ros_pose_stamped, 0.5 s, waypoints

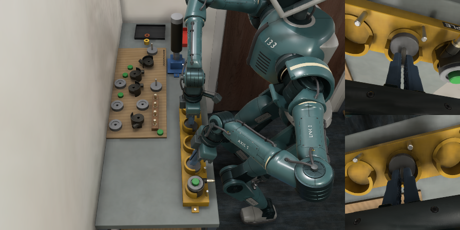R 366 128 75, 0 0 -100, 0 100 0, 6. L 368 304 75, 36 0 -93, 0 100 0, 7. Base. Camera 454 949 1049, -2 -66 -75, -100 2 0
right_pose: {position: {x: 0.3664, y: 0.1275, z: 0.0753}, orientation: {x: 0.001, y: 1.000, z: 0.002, w: 0.002}}
right_gripper: {position: 0.0064}
left_pose: {position: {x: 0.3677, y: 0.3041, z: 0.0751}, orientation: {x: -0.001, y: 0.983, z: 0.001, w: 0.182}}
left_gripper: {position: 0.0066}
base: {forward: 0.0000, left: 0.0000, turn_left: 0.000}

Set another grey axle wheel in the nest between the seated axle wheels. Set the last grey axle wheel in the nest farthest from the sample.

right_pose: {position: {x: 0.3664, y: 0.1275, z: 0.0820}, orientation: {x: 0.001, y: 1.000, z: 0.001, w: 0.003}}
right_gripper: {position: 0.0214}
left_pose: {position: {x: 0.3677, y: 0.3041, z: 0.0817}, orientation: {x: -0.001, y: 0.983, z: 0.001, w: 0.182}}
left_gripper: {position: 0.0216}
